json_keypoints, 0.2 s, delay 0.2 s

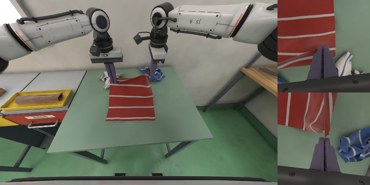R 572 -76 998, 12 1 -99, 99 9 12, 2. L 528 133 988, -1 0 -100, -8 100 0, 2. Base. Head 0 48. Camera 149 0 1314, 67 0 -74, 0 -100 0
{"right": {"points": [557.3, -76.8, 1117.6, 561.3, -76.6, 997.1, 583.0, -74.7, 999.9]}, "left": {"points": [528.9, 133.9, 1107.5, 527.3, 144.6, 987.5, 529.1, 122.3, 987.6]}, "base": [0.0, 0.0, 0.000], "head": [-0.001, 0.839]}

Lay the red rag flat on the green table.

{"right": {"points": [574.2, -75.1, 1096.6, 584.9, -74.5, 976.7, 604.5, -72.8, 980.1]}, "left": {"points": [552.3, 134.2, 1087.5, 551.7, 144.7, 967.6, 553.3, 124.7, 967.5]}, "base": [-0.1, 0.0, 0.000]}
